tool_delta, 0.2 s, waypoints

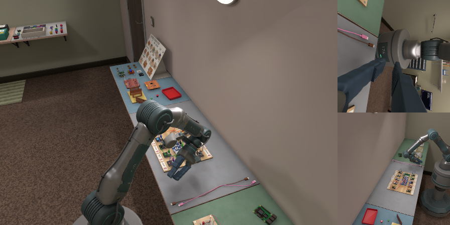R -14 939 797, -61 51 -61, -60 -80 -6, 22. Base. Camera 1063, -2 58 81, 100 3 0

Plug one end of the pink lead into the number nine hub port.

R512488507493497518500 B500500500
